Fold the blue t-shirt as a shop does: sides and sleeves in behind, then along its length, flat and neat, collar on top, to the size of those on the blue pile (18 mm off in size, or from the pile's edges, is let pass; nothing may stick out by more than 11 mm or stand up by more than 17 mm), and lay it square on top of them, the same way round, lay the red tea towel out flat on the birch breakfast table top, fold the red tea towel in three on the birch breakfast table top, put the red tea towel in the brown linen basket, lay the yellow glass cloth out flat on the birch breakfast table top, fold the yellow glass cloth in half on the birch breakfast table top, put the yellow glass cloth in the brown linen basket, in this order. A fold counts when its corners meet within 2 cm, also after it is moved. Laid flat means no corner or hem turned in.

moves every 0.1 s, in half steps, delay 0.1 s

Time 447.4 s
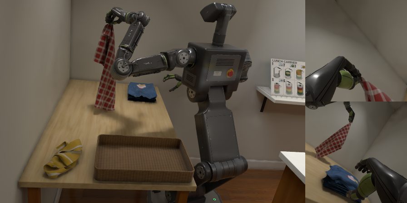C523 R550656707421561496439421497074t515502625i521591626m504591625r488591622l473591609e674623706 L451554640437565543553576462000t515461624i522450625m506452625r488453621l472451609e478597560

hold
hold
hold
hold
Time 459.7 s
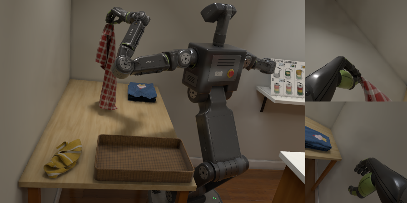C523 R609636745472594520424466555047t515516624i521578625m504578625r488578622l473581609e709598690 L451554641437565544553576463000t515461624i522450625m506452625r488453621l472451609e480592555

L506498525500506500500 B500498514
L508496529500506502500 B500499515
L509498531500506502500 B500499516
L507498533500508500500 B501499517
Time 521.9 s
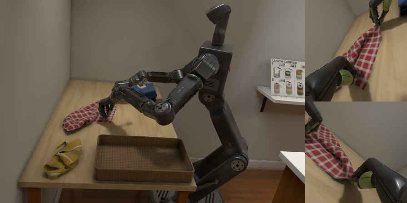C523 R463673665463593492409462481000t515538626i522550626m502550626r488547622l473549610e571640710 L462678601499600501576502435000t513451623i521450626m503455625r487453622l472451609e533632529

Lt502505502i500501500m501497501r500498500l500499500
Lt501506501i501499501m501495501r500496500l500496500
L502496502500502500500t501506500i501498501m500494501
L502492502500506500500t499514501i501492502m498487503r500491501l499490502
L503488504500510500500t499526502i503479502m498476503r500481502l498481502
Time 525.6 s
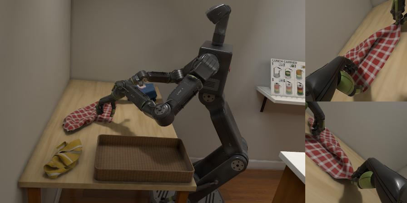C523 R463673665463593492409462481000t515538626i522550626m502550626r488547622l473549610e571640710 L460676601498600501592502460046t516484625i521423626m504423625r488422622l473420609e534636533

L498500498500474500500
L498500498498472500500
L498504498498472500500
L498510498500478500500
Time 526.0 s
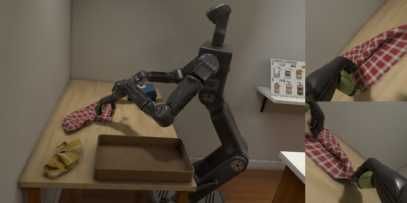C523 R463673665463593492409462481000t515538626i522550626m502550626r488547622l473549610e571640710 L459676600497600501598503482046t516484625i521423626m504423625r488422622l473420609e534639538

L500518500500484500500
L502522500
L504522499
L502514500
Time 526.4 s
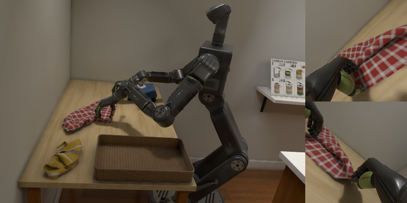C523 R463673665463593492409462481000t515538626i522550626m502550626r488547622l473549610e571640710 L458680600497600500600503495046t516484625i521423626m504423625r488422622l473420609e535642541

hold
hold
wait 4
L502498498
hold
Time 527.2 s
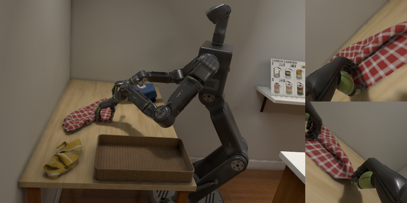C523 R463673665463593492409462481000t515538626i522550626m502550626r488547622l473549610e571640710 L458682600497600500600503494046t516484625i521423626m504423625r488422622l473420609e536642541

L502498500
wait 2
L502502502
L502506502
L502508500
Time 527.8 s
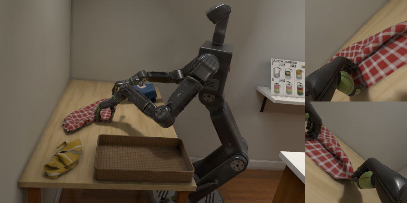C523 R463673665463593492409462481000t515538626i522550626m502550626r488547622l473549610e571640710 L458682600497600500600503494046t516484625i521423626m504423625r488422622l473420609e536642541

L502506500
hold
hold
Lt500495500i500506500m500505500r500506500l500505500
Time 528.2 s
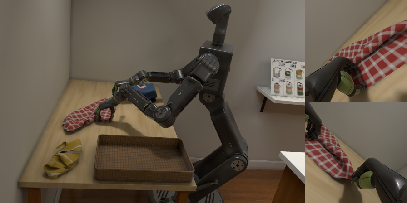C523 R463673665463593492409462481000t515538626i522550626m502550626r488547622l473549610e571640710 L458683600497600500600503494046t515484625i521423626m504423625r488422622l473420609e536643541

Lr500510500l500510500
Li500507500m500505500r500505500l500505500
Lt500494500i500505500m500505500r500505500l500504500
Lm500505500l500502500
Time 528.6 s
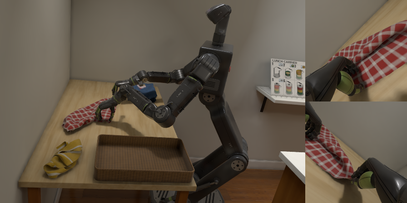C523 R463673665463593492409462481000t515538626i522550626m502550626r488547622l473549610e570640710 L458683600498600500600502494039t515482625i521430626m504428625r488429622l473428609e536643541

Lt500494500r500503500
Lt500493500
Lt501495499i500503499r500507500l500507500
Lt501491498i500506498m500502499r500508500l500508500
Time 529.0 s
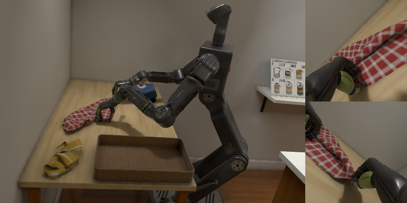C523 R463673665463593492409462481000t515538626i522550626m502550626r488547622l473549610e570640710 L458683600498600500600502494032t514479625i521432626m504433625r488432622l472430609e536643542

Lt501495499i500500499m499500500r500499500l500499500
Lt501495500i500498500m500499500
Lm500499500
hold
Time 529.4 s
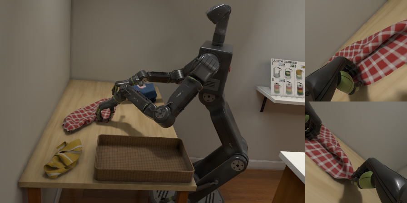C523 R463673665463593492409462481000t515538626i522550626m502550626r488547622l473549610e570640710 L458683600498600500600502494026t515474624i521434625m504433625r488433622l472431609e536643541

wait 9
L500504500t501493500i500503501m500504501r500506500l500505500
Lt500494500m500504500
L498504500t500494500i500504500m500505500r500506500l500505500
Lt500494500i500507500m500506500r500506500l500506500
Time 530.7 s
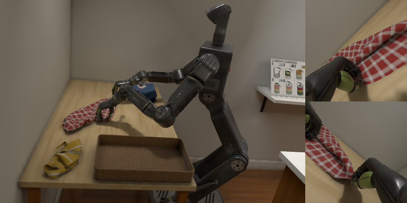C523 R463673665463593492409462481000t515538626i522550626m502550626r488547622l473549610e570640710 L458683600498600500600502494020t515470625i521435626m504436625r488437622l472434610e536643542

L500504498r500506500l500506500
L500506498t501494500i500506500m500505500r500506500l500506500
L498506498t501493500i500507500m500506500r500506500l500506500
Lt500493500i500507500m500506500r500506500l500506500
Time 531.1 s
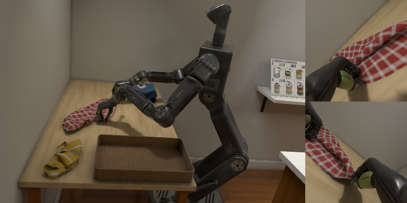C523 R463673665463593492409462481000t515538626i522550626m502550626r488547622l473549610e570640710 L457683600497600500600503494010t515466625i521442626m504442626r488444622l472441610e535642542

L500506500t500492499i500507499m500506499r500506499l500506500
Lt500491499i500508499m500506500r500506499l501506500
Lt501491499m500506500l501506500
Lt501495498m500506499r500503500
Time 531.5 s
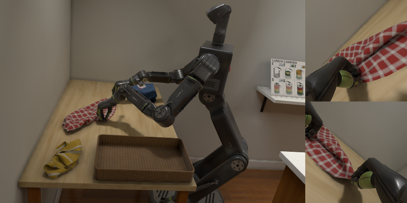C523 R463673665463593492409462481000t515538626i522550626m502550626r488547622l473549610e570640710 L457683600497600500600503495001t514463626i521448626m504447626r487451621l472448610e535642542

Lt501490497m500503498
Lt501485495i499508497m501504497
Lt502481495i499508497m501504498
hold
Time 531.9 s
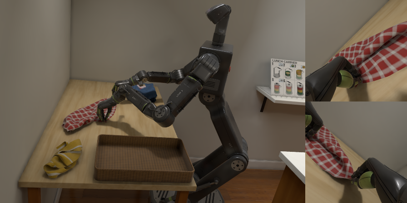C523 R463673665463593492409462481000t515538626i522550626m502550626r488547622l473549610e570640710 L457683600497600500600503494000t514464626i521450625m504448626r487453622l473451610e535642542

hold
hold
R498494500502504498500 L500498498501500504500t502479493i499510496m500506497
R496486501501508494500 L496486499501502508500t503470488i498515494m500509495
R492474499501512492500e477486493 L492468497500504512500t505462482i498519491m501511494
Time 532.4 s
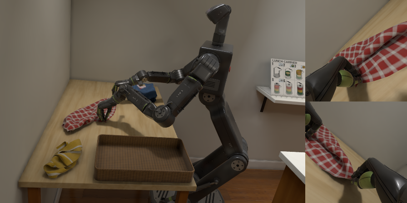C523 R463672665464593493408464483000t515538626i522550626m502550626r488547622l473549610e570640710 L456683600496600501600505494000t514463626i521450625m504447627r487453622l473451610e535642542

R490466499503514490500e470482488 L488450498501506518500t505462482
R486454502502516488500e463480483 L482434499502508524500
R484444502502518488500e461476481 L480424501503510524500m500512494
R484436502501514494500 L480418501503510522500
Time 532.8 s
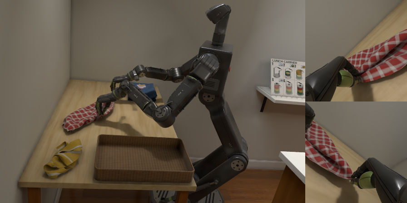C523 R460665665472596498404472492000t515538626i522550626m502550626r488547622l473549610e564637707 L452672600482598502598519490000t514461626i520448626m505447627r487453622l473451610e535641539

R486430502500508498500 L480416501503510520500
R489426506501504504500 L482416501503512518500i499520491e481472481
R489418506501502508500 L482416503502512516500
R489416506500500512500 L484416502502512514500
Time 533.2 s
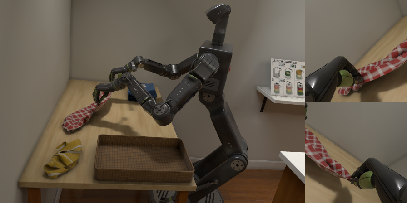C523 R457650666472596500404472498000t515538626i522550626m502549626r488547622l473549610e558632706 L447654600468595506593532482000t514461626i520449626m503448626r487453622l473451610e533636535

R488414504500500514500 L485418506504512512500
R491414505500500514500 L485420506503512510500
R493414505498500516500 L487422506503512510500
R493416507498502516500e485474510 L487420506504510512500
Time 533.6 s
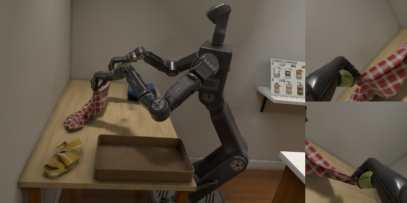C523 R454634666464593500407464498000t515538626i522550625m502549626r488547622l473549610e554627707 L443639601462592511589539476000t514462626i521449626m503448626r487453622l473451610e528630532

R491414509500502516500 L487420506504508512500
R491414509500500516500 L485418508504508514500
R491414509500502514500 L483416511504508514500
R492416511500502514500 L484418513504506514500e473468510
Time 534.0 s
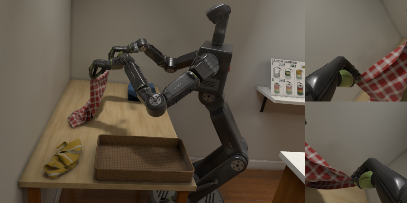C523 R452614668452588500412452499000t515538626i522550625m502549626r488547622l473549610e551621709 L439620602454587517582549471000t514462626i521449626m503448626r487453622l473451610e524625532

R490416514500502514500 L484416513504506514500
R490418518500504516500 L484418514504506514500
R492418517500504516500 L483418519506506513500
R493418519500504516500 L483418521506506515500
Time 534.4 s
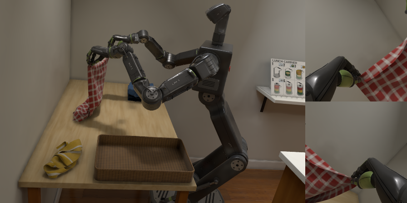C523 R449596671443582501418443501000t515538626i522550625m502549625r488547622l473549610e548615709 L434603605447582522576557469000t514462626i521449626m503448626r487453622l473451610e518618535

R491420520500504514500 L483418519506506515500
R491420522500504516500 L483420521506506515500
R493420521500506516500e486460504 L483420523506504515500
R493422523500506516500 L483420525506504513500
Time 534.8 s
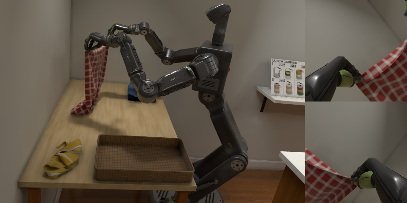C523 R446579675434575503425434503000t515538626i522550625m502549625r488547622l473549610e545608709 L430585610440575528568566469000t514462626i521449626m503448626r487453622l473451610e513613540

R492420525500506516500 L483420525506504513500
R492424527500506516500 L484422527506502515500
R494428525500506514500 L484428527508502513500
R495440521502504512500 L487438522506502511500
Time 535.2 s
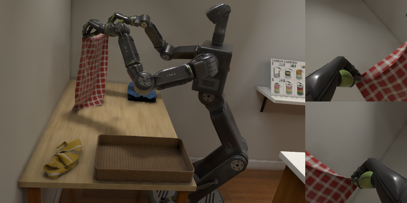C523 R443562680426567507433426506000t515538626i522550625m502549625r488547622l473549610e542600710 L425569615434567532560574470000t514462626i521450626m503448626r487453622l473451610e507606547

R496450517502504512500 L490448518505502509500
R498464512 L494462513503500508500
R501474510501502506500 L497474510503500506500
R503486506 L501486506
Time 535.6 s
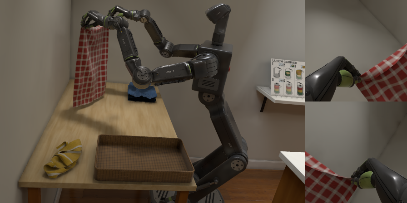C523 R442553684422562509438422507000t515538626i522550625m502549625r488547622l473549610e541595709 L422559619430562535556578472000t514462626i521450626m503448626r487453622l473451610e505601552

hold
hold
hold
hold
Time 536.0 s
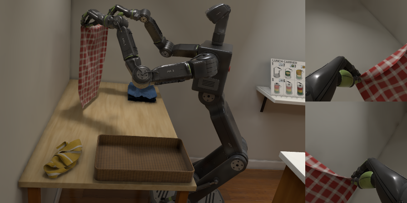C523 R442552684422561509439421507000t515538626i522550625m502549625r488547622l473549610e541595709 L422558619430562536555579473000t514462626i521450626m503448626r487453622l473451610e504601553

hold
R504498499 L504498501
hold
hold
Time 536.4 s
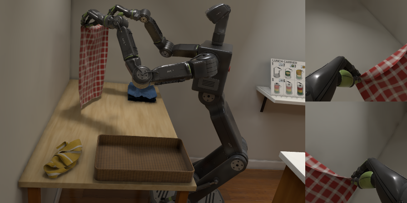C523 R442552684422561509439421507000t515538626i522550625m502549625r488547622l473549610e541595709 L422558619430562536555579473000t514462626i521450626m503448626r487453622l473451610e504601553

hold
hold
hold
hold
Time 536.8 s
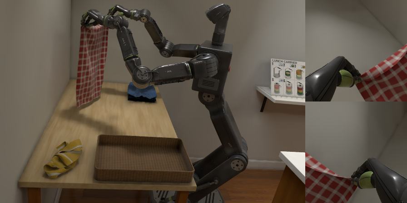C523 R442552684422561509439421507000t515538626i522550625m502549625r488547622l473549610e541595709 L422558619430562536555579473000t514462626i521450626m503448626r487453622l473451610e504601553

hold
hold
hold
hold
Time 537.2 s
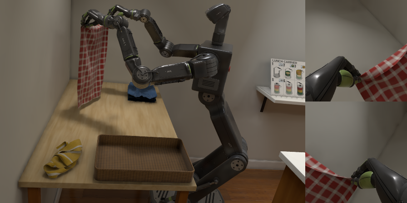C523 R442552684422561509439421507000t515538626i522550625m502549625r488547622l473549610e541595709 L422558619430562536555579473000t514462626i521450626m503448626r487453622l473451610e504601553

hold
hold
hold
hold
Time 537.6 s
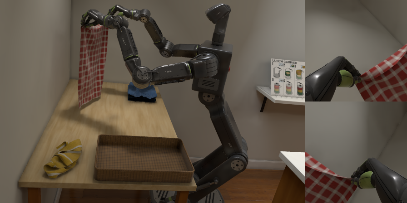C523 R442552684422561509439421507000t515538626i522550625m502549625r488547622l473549610e541595709 L422558619430562536555579473000t514462626i521450626m503448626r487453622l473451610e504601553

hold
hold
hold
hold
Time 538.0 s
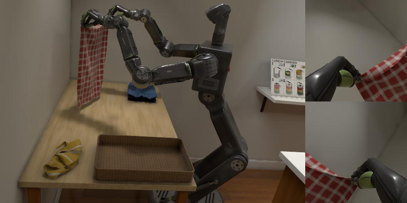C523 R442552684422561509439421507000t515538626i522550625m502549625r488547622l473549610e541595709 L422558619430562536555579473000t514462626i521450626m503448626r487453622l473451610e504601553

hold
hold
hold
hold
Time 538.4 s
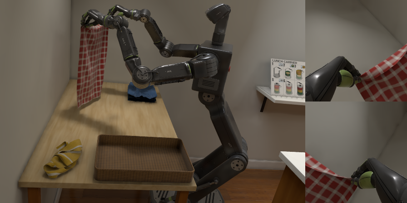C523 R442552684422561509439421507000t515538626i522550625m502549625r488547622l473549610e541595709 L422558619430562536555579473000t514462626i521450626m503448626r487453622l473451610e504601553

hold
hold
hold
hold
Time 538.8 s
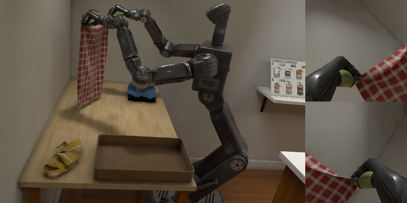C523 R442552684422561509439421507000t515538626i522550625m502549625r488547622l473549610e541595709 L422558619430562536555579473000t514462626i521450626m503448626r487453622l473451610e504601553

hold
hold
hold
hold
B500500504
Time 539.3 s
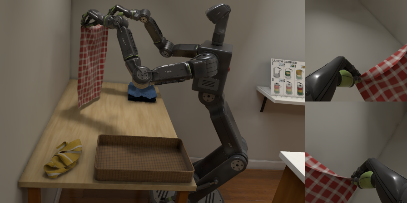C523 R442552684422561509439421507000t515538626i522550625m502549625r488547622l473549610e541595709 L422558619430562536555579473000t514462626i521450626m503448626r487453622l473451610e504601553

B499498515
B498496532
L506496499 B497495548
B496494559
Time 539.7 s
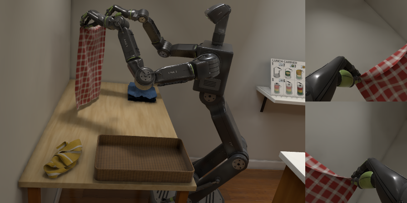C523 R439552674421561504439421503000t515538626i522550625m502549625r488547622l473549610e538595707 L423558609428562531557579476000t514462626i521450626m503448626r487453622l473451610e508601549

B496493566
B496493570
B496493569
B496493562
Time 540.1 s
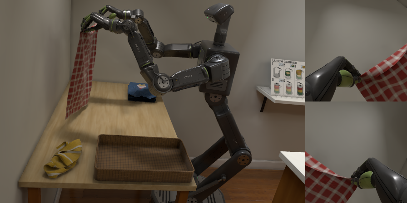C523 R434552642422561489439421491000t515538626i522550625m502549625r488547622l473549610e524595695 L432558575423562516560579488000t514462626i521450626m503448626r487453622l473451610e525601534

B497494552
B498496539
B499498523
hold
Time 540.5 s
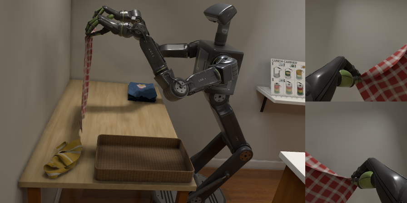C523 R434552620424561478441421482000t515538626i522550625m502549626r488547622l473549610e515595683 L441558553421562505561579497000t514462626i521450626m503448626r487453622l473451610e542601524

hold
hold
hold
hold
